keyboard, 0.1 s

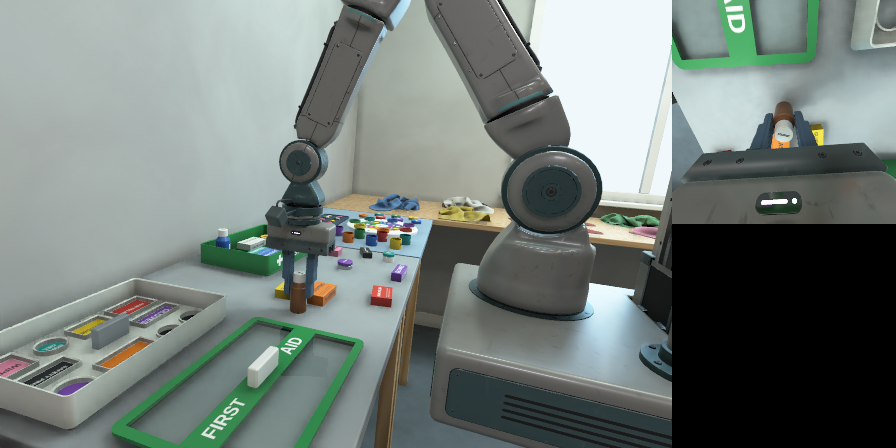R -50 254 639, 0 100 0, -96 0 29, 29. Base. Camera 1097, 1 20 98, 100 -6 0

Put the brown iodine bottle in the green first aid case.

> r4 x2
